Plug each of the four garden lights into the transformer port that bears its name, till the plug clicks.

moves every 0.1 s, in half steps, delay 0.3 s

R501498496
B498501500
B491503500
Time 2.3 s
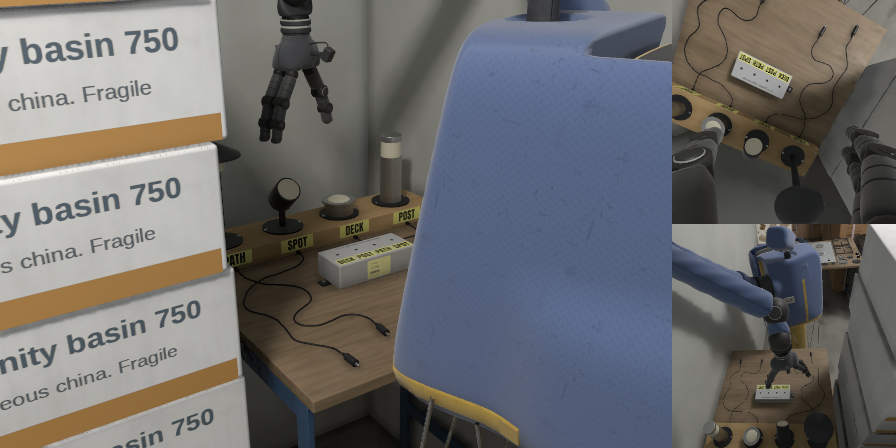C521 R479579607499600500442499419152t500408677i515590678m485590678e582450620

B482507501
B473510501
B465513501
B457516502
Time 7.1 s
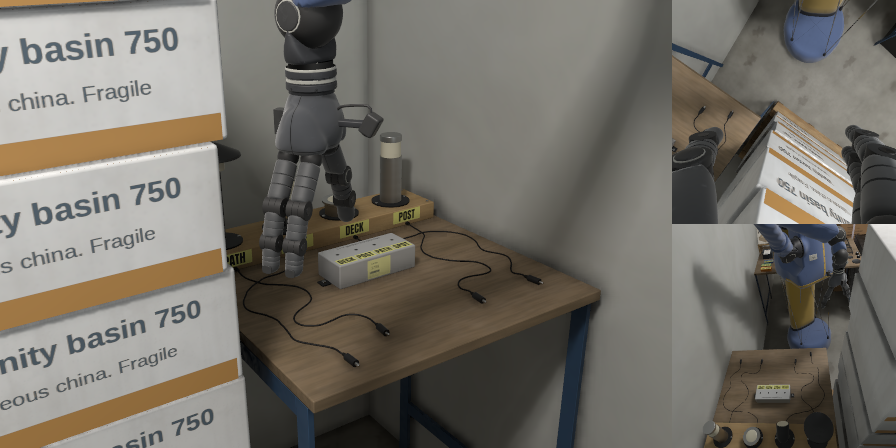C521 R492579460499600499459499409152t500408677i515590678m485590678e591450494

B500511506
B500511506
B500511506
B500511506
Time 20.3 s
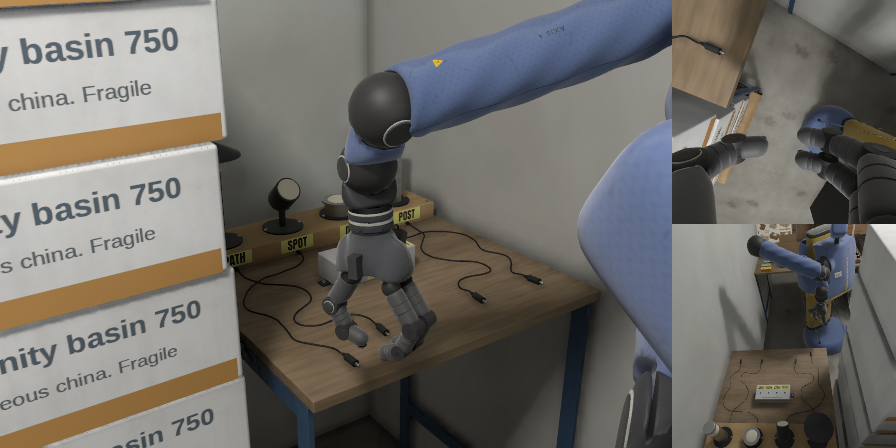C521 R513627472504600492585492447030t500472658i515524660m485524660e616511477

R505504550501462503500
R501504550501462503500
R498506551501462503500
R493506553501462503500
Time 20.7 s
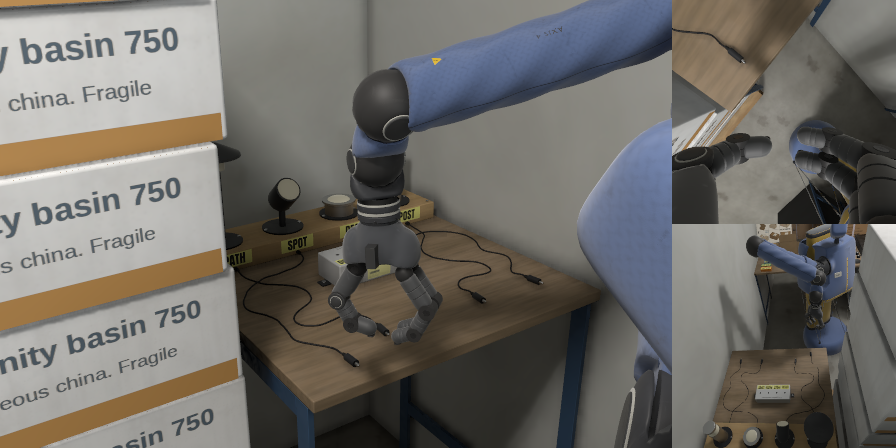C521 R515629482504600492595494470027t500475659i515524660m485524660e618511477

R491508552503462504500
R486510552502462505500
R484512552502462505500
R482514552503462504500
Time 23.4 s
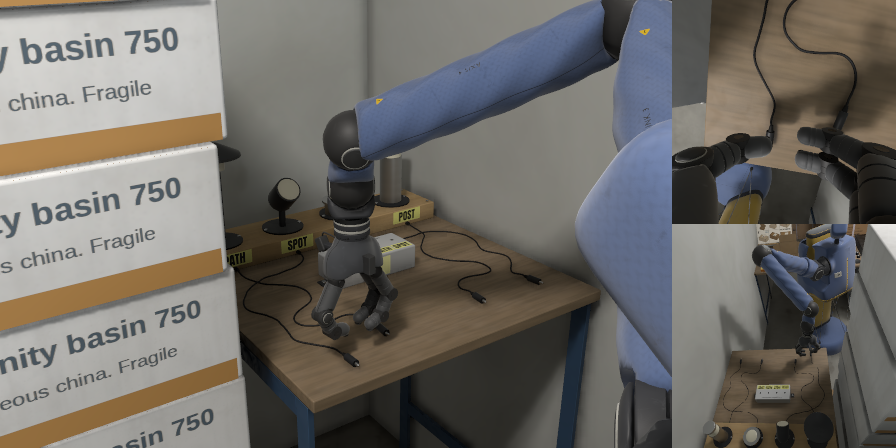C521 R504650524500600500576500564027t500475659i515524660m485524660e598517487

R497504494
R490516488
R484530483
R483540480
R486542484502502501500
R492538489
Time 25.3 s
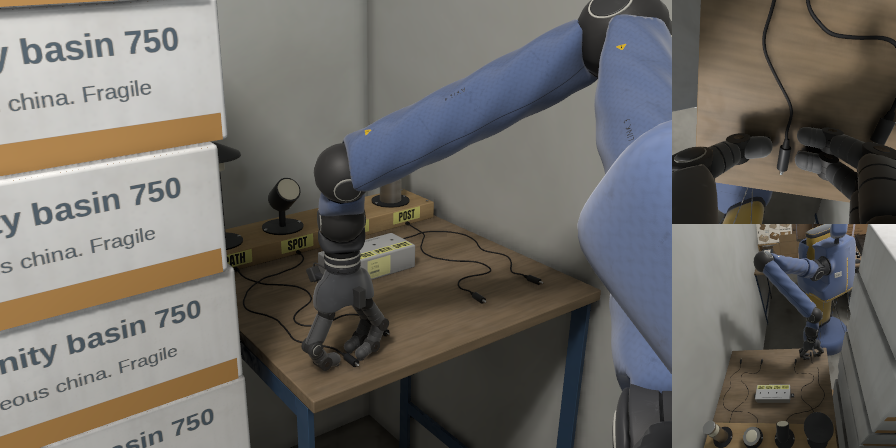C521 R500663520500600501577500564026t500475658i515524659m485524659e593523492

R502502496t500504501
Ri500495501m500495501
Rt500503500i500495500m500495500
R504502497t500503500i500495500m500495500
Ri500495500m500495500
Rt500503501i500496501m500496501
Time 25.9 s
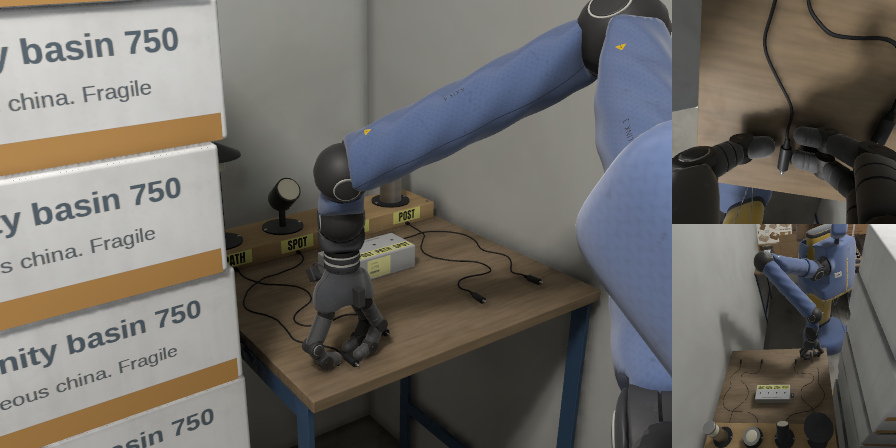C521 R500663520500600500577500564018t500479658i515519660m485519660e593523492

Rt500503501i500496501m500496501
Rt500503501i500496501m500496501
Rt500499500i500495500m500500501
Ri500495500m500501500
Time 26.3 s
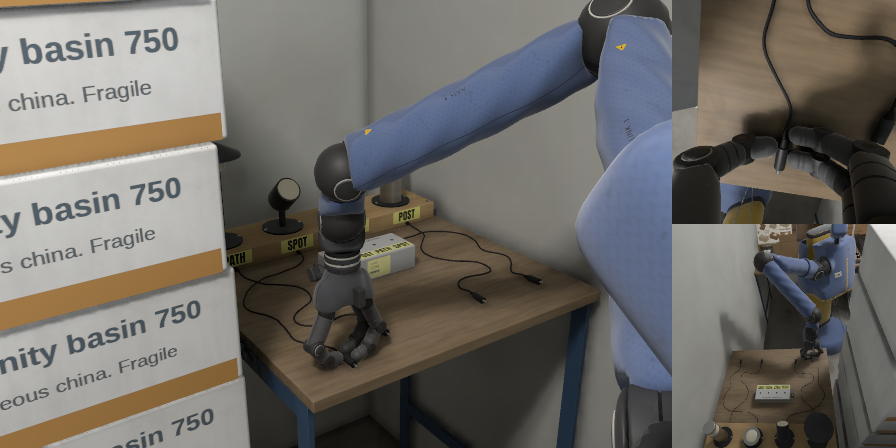C521 R500663520500600500577500564009t500482658i515514660m485514660e593523492

Ri500495500
Ri500495500
hold
Rt500500501i500499501
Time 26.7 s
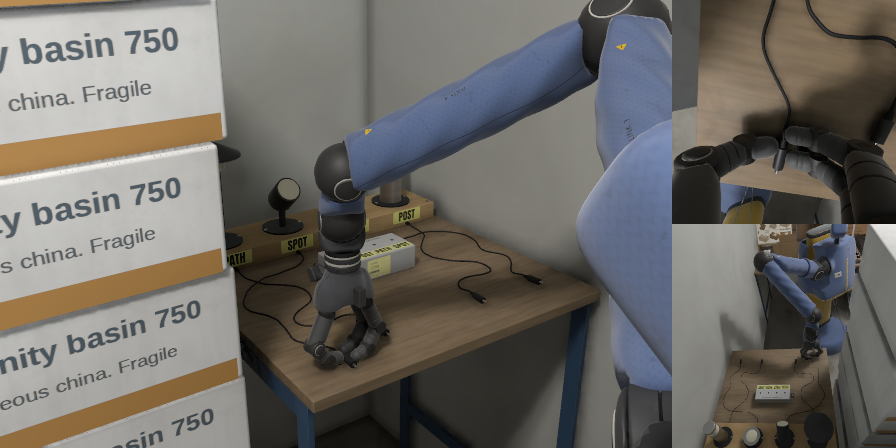C521 R500663520500600500577500564007t500481658i515509660m485513659e593523492

Rt500505499i500498499m500497499
Rt500509496i500495497m500494497
Rt500512494i500492495m500491496
Ri500491496
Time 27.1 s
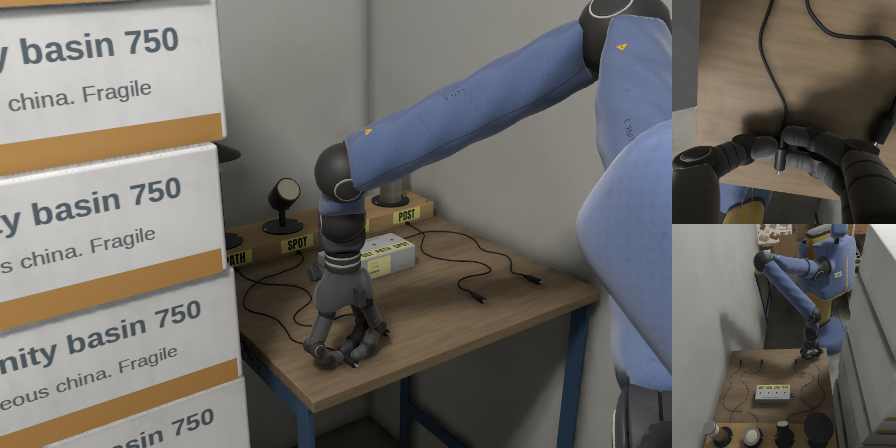C521 R500663520500600501577500564006t500482658i515508660m485514660e593523492

R502498496t500510495
R502488496
R502476496t500510495m500491496
R501454498504502502500t500509496
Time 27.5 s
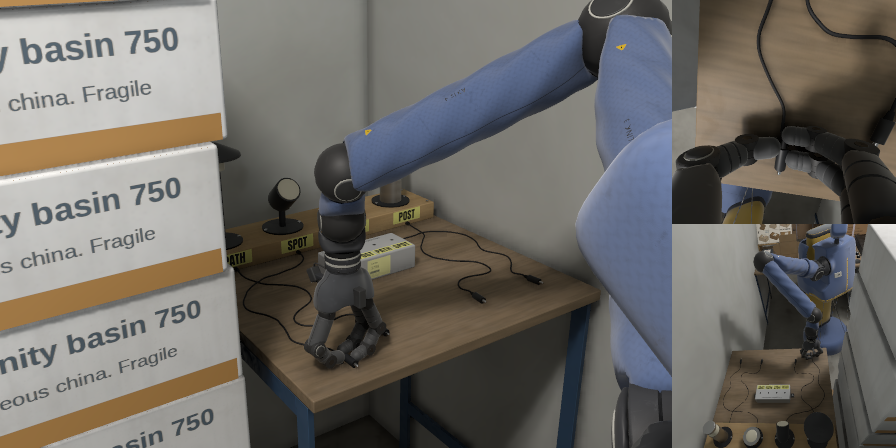C521 R500663520500600500577500564003t500484657i515507659m485513659e593523492

R501436498510504503500t500507497i500494497m500493497
R502420505520504506500
R501412519528506508500t500508496i500493496m500492497
R501416541533508511500m500493497
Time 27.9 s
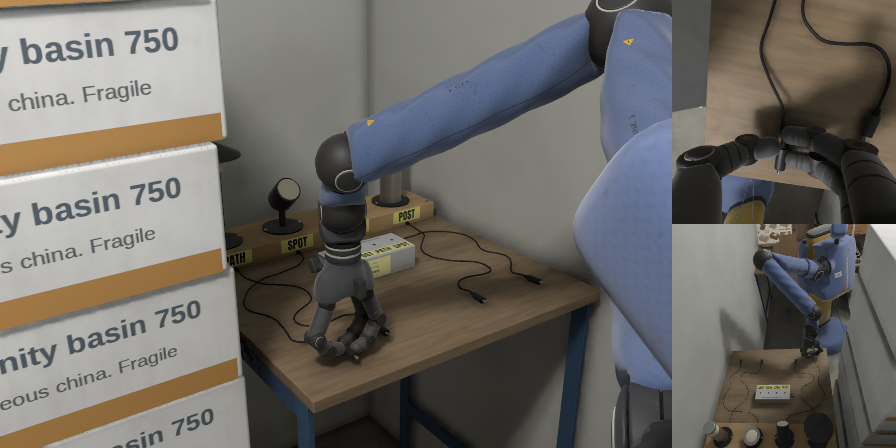C521 R500657520499600502578500563003t500484658i515507660m485513660e595521490

R500430565535510511500t500509496m500492496
R497452582535510511500t500510495i500492495m500491495
R496470593535510511500t500511494i500491495m500490495
R496478597535510511500t500511494i500490495
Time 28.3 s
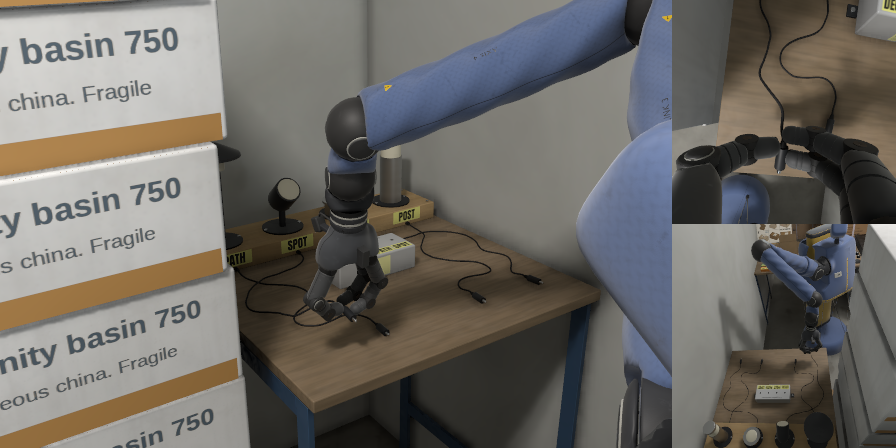C521 R500639529492596525582492557003t500484658i515507660m485513660e604511481

R498480598536510512500
R497480596537508511500
R497482596537508511500
R496482597536510512500
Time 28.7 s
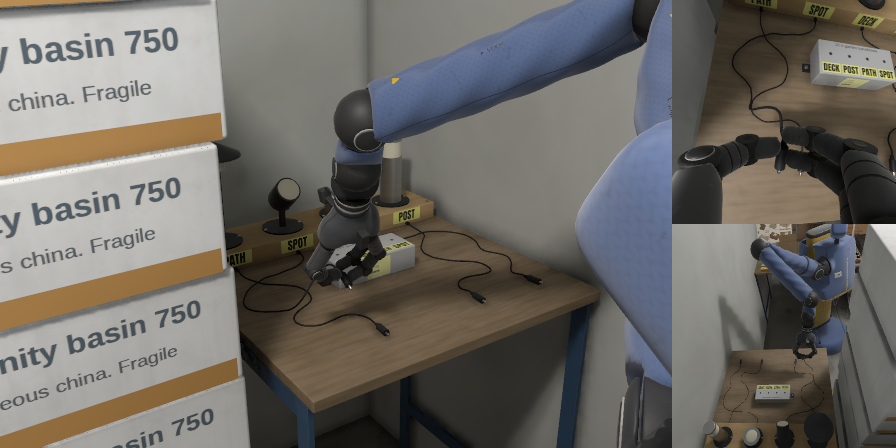C521 R499633550487587548587486548002t500485658i515506660m485512660e605512482

R495484599536510512500
R495484599536510512500
R496484597538508513500
R498484598539508512500
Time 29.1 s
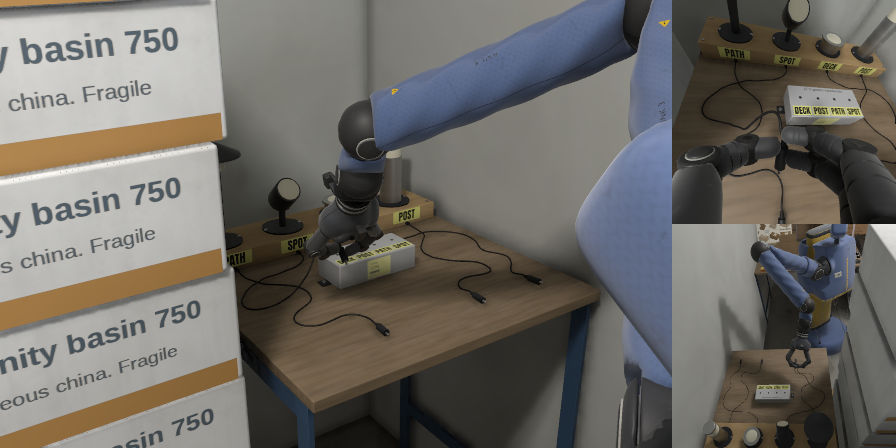C521 R498630572485571569591482538002t500485658i515506660m485512660e602515484

R498484598537510511500
R500486599536510512500
R504488599536508512500
R526496593538508513500
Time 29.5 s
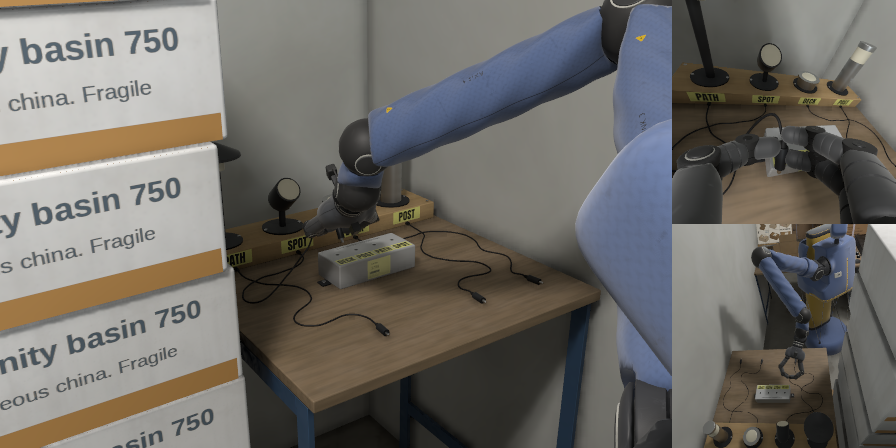C521 R497626593486550585595481527002t500485658i515506660m485512660e597521489

R548508581538508513500
R569520559536508512500
R580526537533508511500
R581528518531508510500
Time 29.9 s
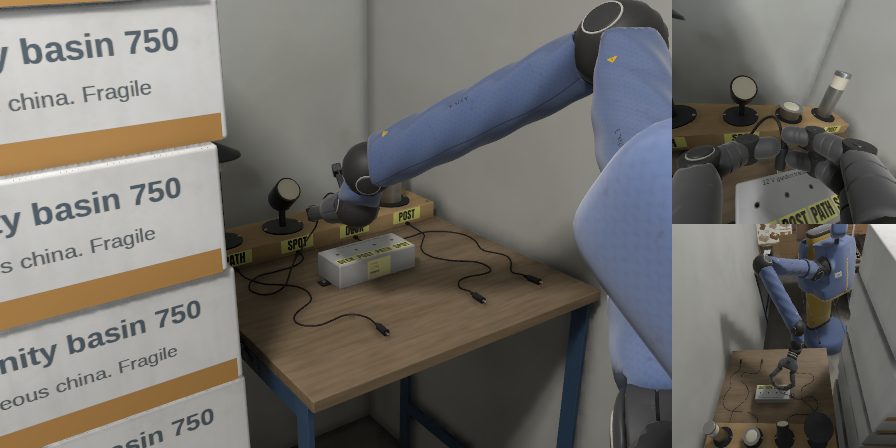C521 R500625612488529595597484517002t500485658i515506660m485512660e594527494

R572526509528506508500
R561522505520504506500
R548516503512504504500t500510495i500492495
R536510501506502501500t500508496i500493496m500492496
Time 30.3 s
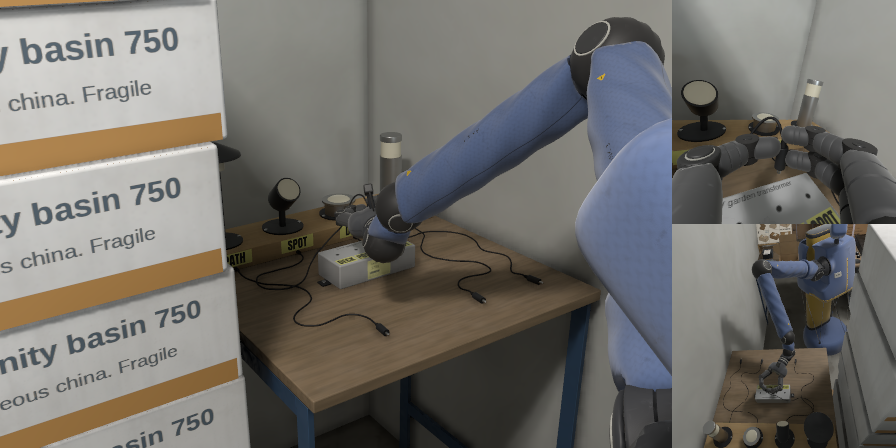C521 R516630619493507599599488508002t500485658i515506660m485512660e595533497

R525506500
R513500498
R506500497500502500500
hold
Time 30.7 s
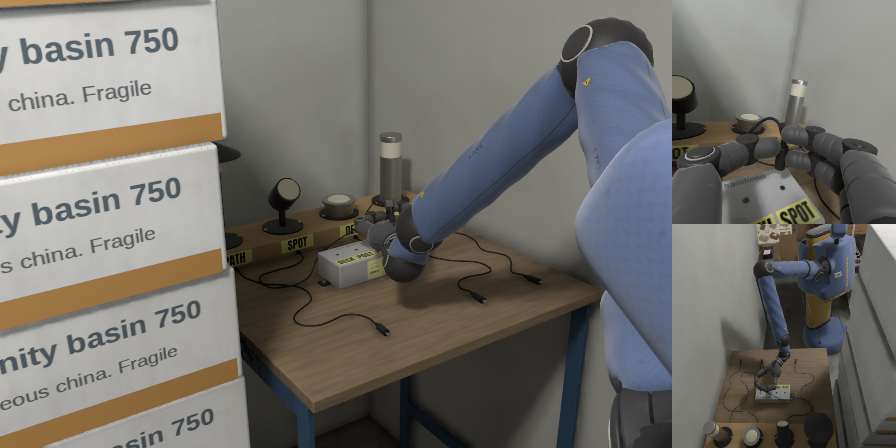C521 R525633620494499600599490505002t500484658i515506660m485512660e591533497

hold
hold
R502496496
hold
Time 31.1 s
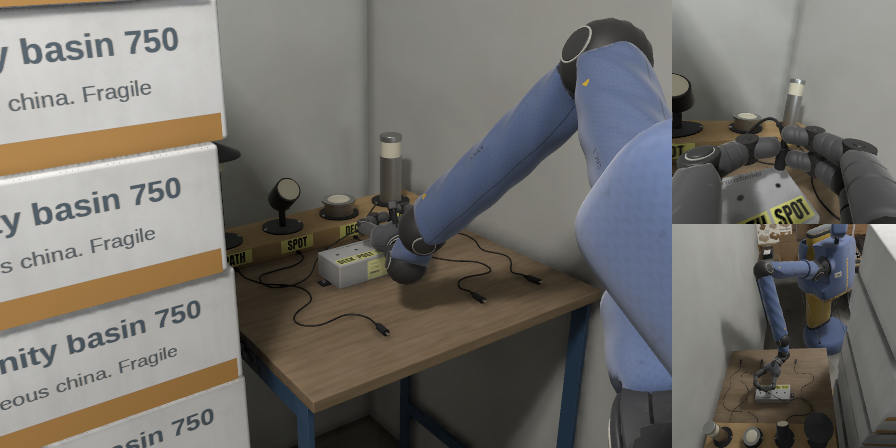C521 R526634620495499600599490505003t500484658i515506660m485512660e591533498

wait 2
R503504499
R505512498499498502500
R505518498
R503516499
R502512501499500502500
R503508504
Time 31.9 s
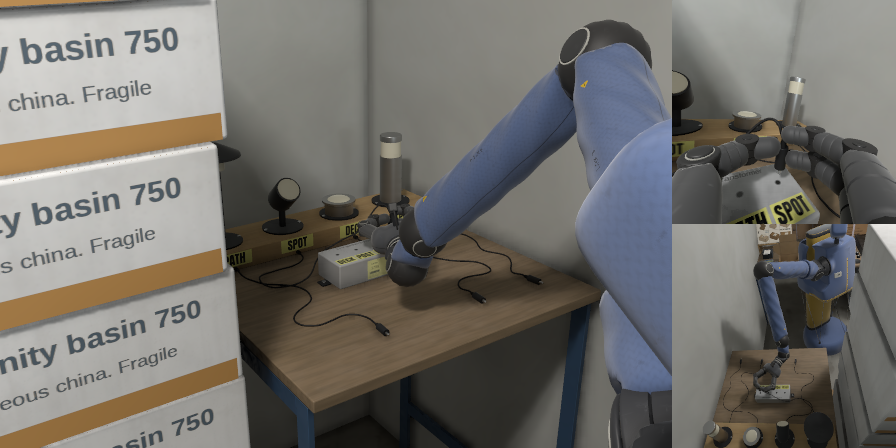C521 R527636621494500600599490505003t500484658i515506660m485512660e590534498

R501502503
R499502502
R501502498
R502504496t500509495
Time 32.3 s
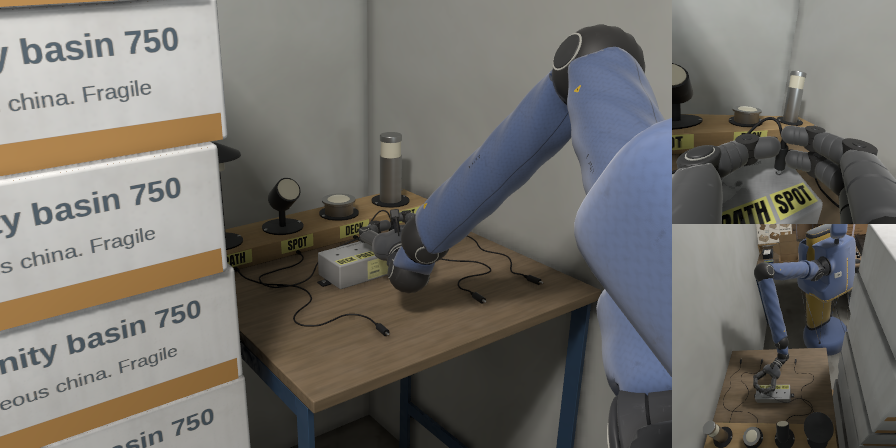C521 R527640621494500600599491506002t500484658i515506660m485512660e589536499

Rt500510494i500492495m500491495
R501502498t500511494i500491495m500490495
Rt500512494
Ri500490494
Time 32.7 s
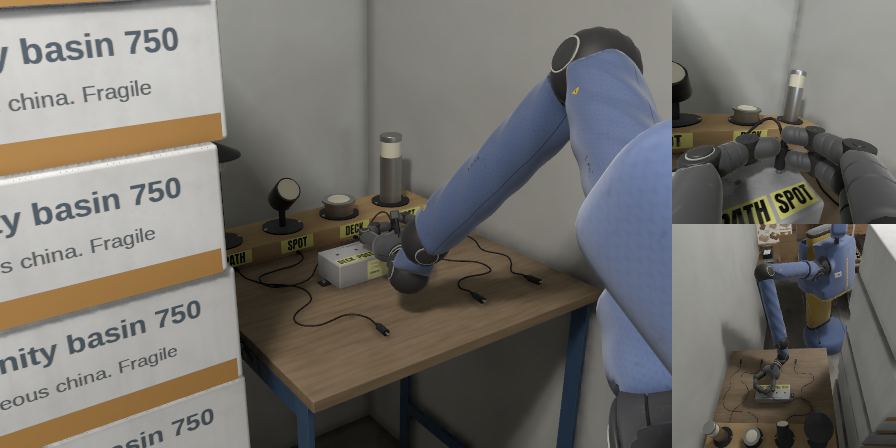C521 R527640622494500600599491506002t500485658i515506660m485512660e589536499

Rt500514492i500488493m500488493
R502502496t500519487i500483489m500482490
R502506496t500520487
R502510496i500483489
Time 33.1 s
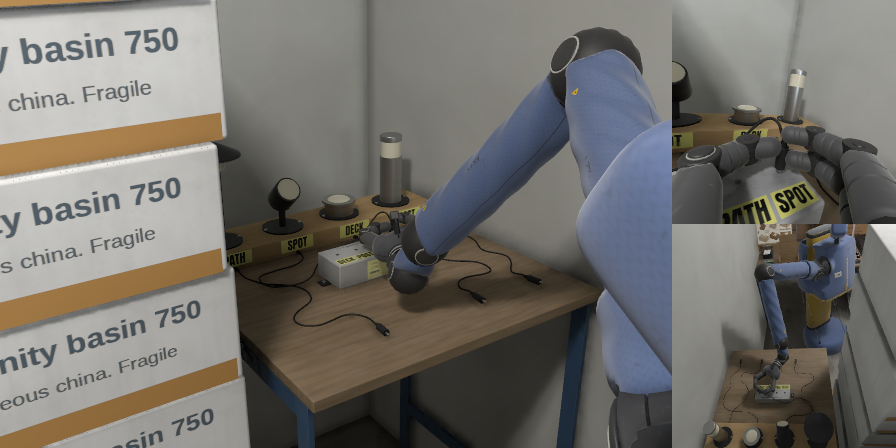C521 R527640622494500600599491506002t500485658i515506660m485512660e589536499

R502514496i500483489
R502518496
R502522496
R501522498
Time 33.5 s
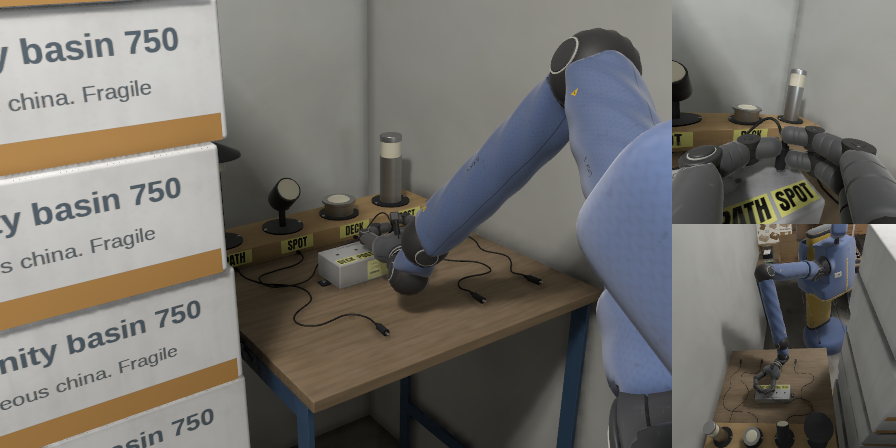C521 R527641622494500600599491506000t500486658i515506660m485512660e588537500

R501524498
R501526498
R504528497
R504528497t500520487m500481489
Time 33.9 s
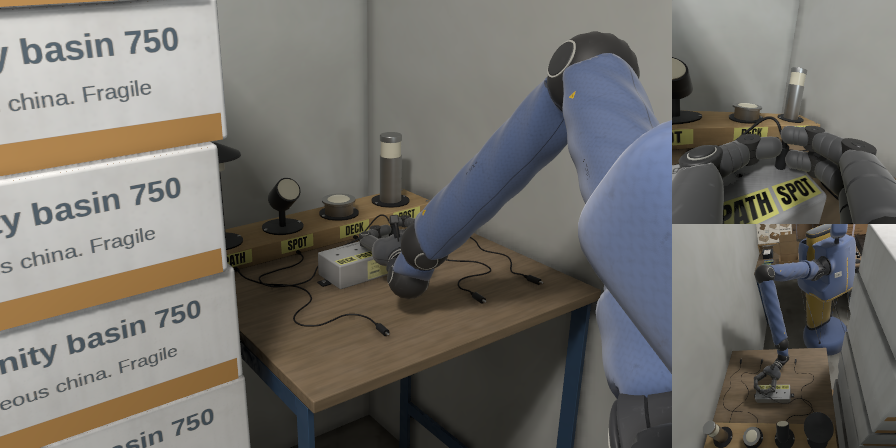C521 R527642621494500600599491505000t500486658i515506660m485512660e588538500

hold
hold
R503514499
R503502499
R501496498
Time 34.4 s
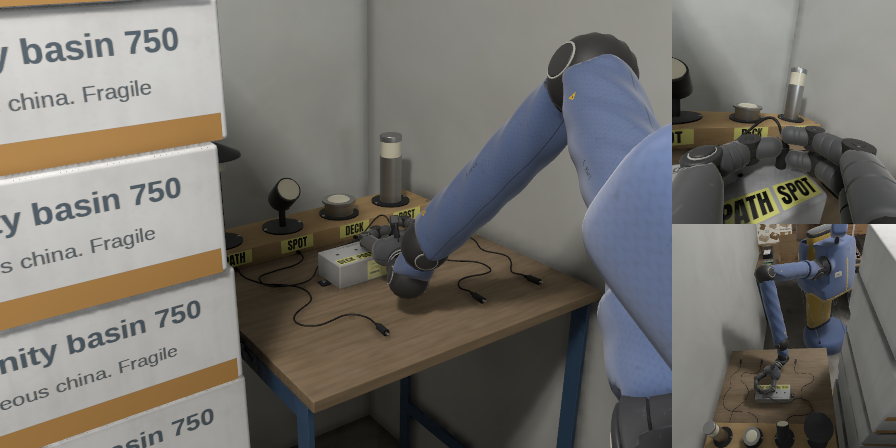C521 R527642621494499600599492506000t500486658i515506660m485513660e587539501

R501494498
hold
R502494496
hold
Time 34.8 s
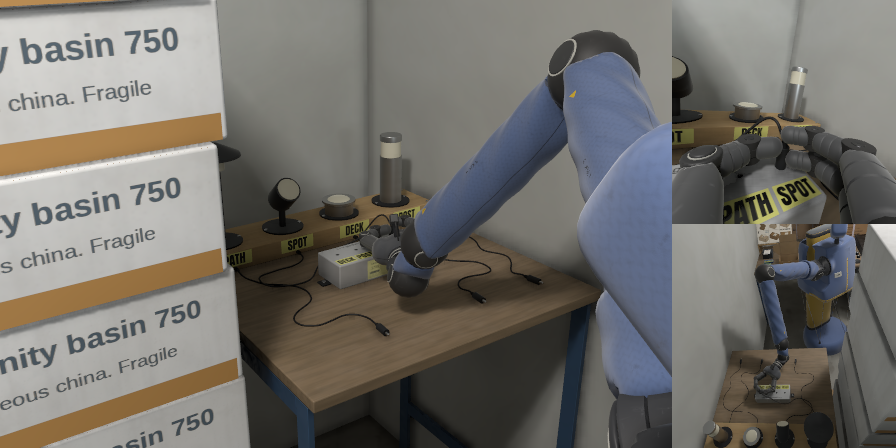C521 R527642622494501600599491506000t500486658i515506660m485513660e588538500

hold
hold
R501494498t500513491i500491493m500488493
Rt500499498i500507498m500501497
Rt500490500i500515499m500511499
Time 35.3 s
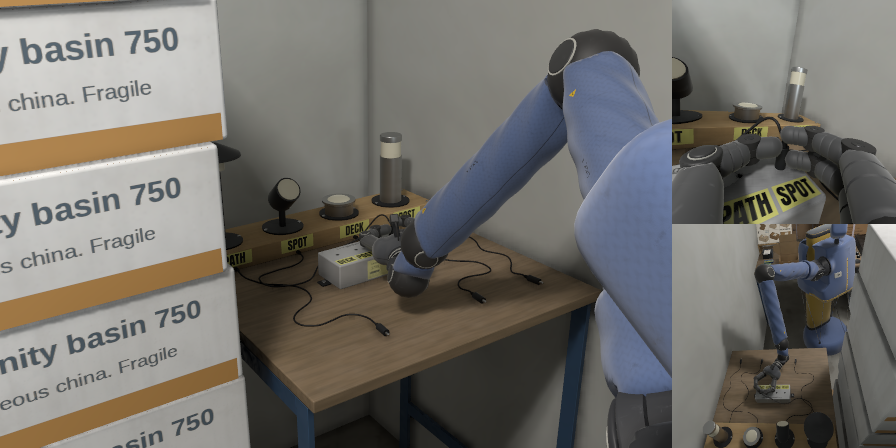C521 R527642621494500600599491506000t500486658i515505660m485512660e588537500

Rt500488501i500517500m500512500
Rt500488502i500514501m500511501
Rt500495501i500507501m500504501
Rt500499500
hold
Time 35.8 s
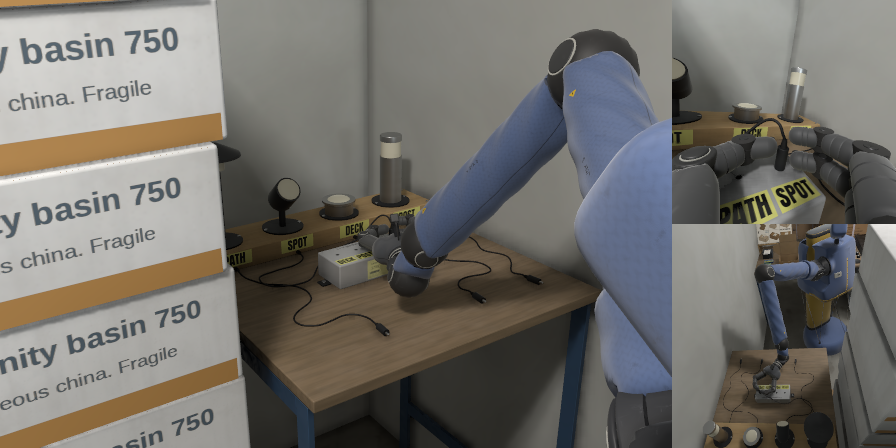C521 R527642622494500600599491506018t500478658i515518659m485520659e588537500

Rt500501500
Rt500501500
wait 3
R501494494
R501492485
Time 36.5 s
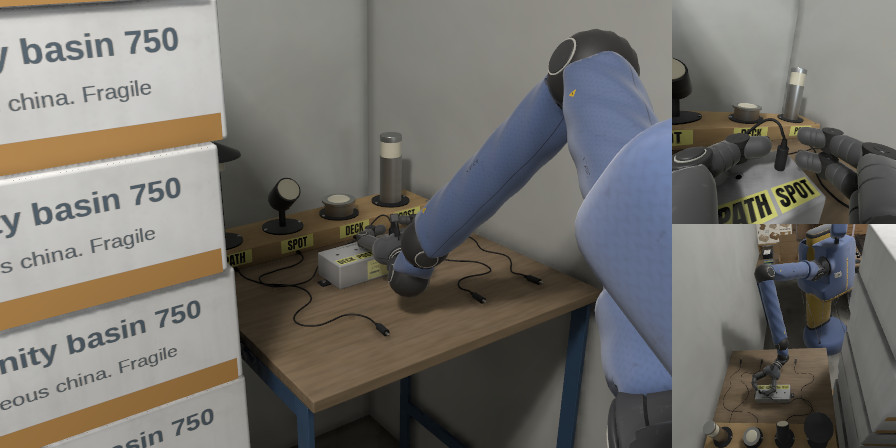C521 R527642622494500600599491506027t500474659i515524660m485524660e588537500

R501488471
R504482454498500499500e522492493
R503480438494498499500
R501478433484496496500e528460476
R500480436472494492500e531448467
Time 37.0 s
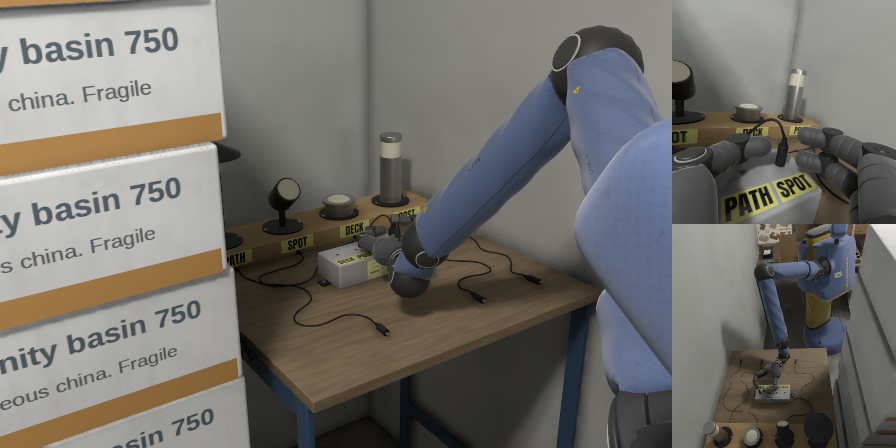C521 R527641618494500600599491506027t500474659i515524660m485524660e589536499

R496482439464494490500e534444461
R497486437463494489500
R494486438463494489500
R493490440461494488500
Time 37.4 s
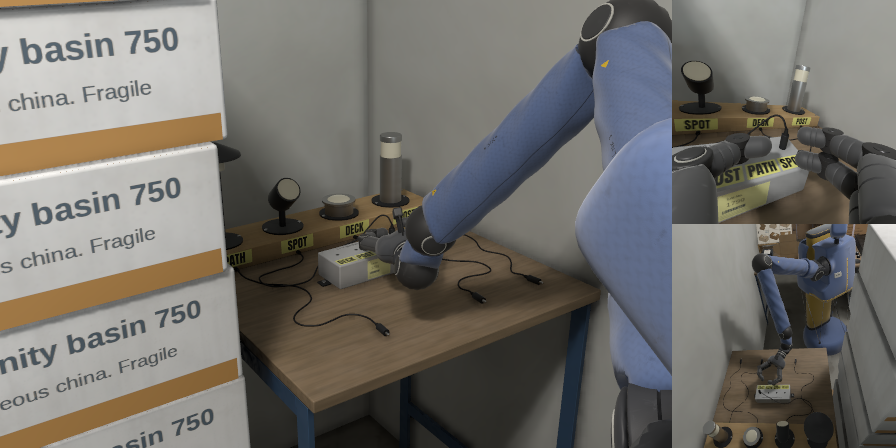C521 R527638605491515598599489511027t500474659i515524660m485524660e596526493

R492492442460492490500
R491494441460492490500
R490494443461492488500
R486494441461494488500
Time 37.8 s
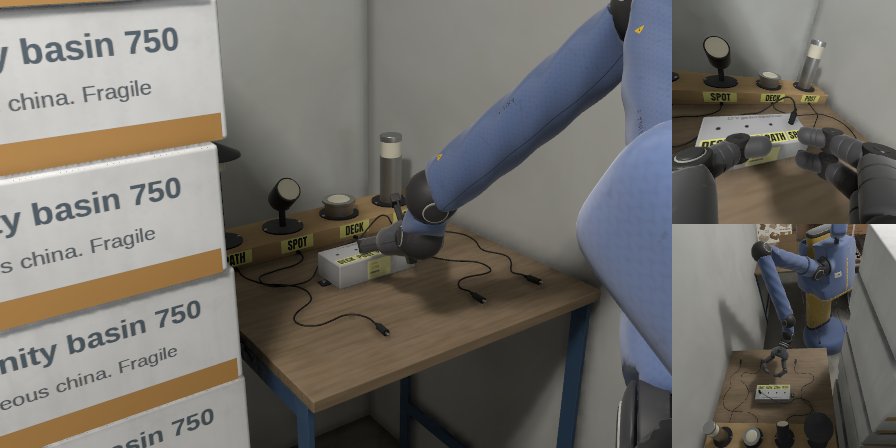C521 R525637591487544589597485521027t500474659i515524660m485524660e602511481

R485494442460494490500e511484483
R485496442460492490500e520496492
R487496443460492490500e522508500
R487496443462492491500e529524513
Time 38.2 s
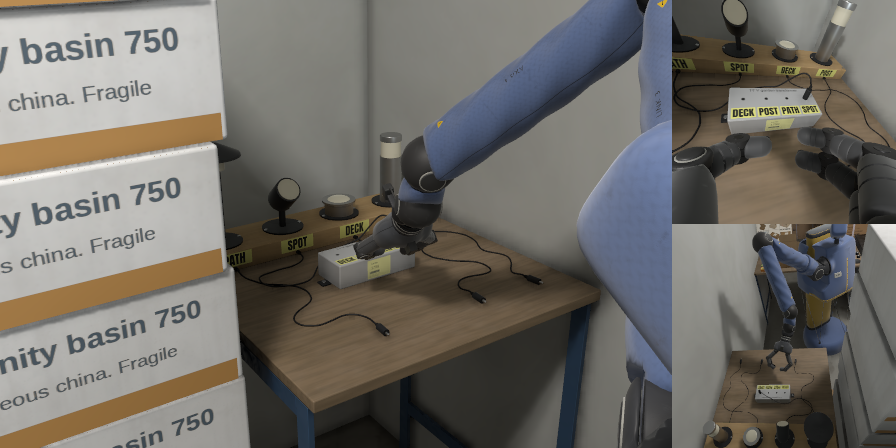C521 R523637580487564575594485529027t500474659i515524660m485524660e603504476

R487500443463492489500e516526517
R486504445461492488500
R483510446461492488500
R485514447460492490500
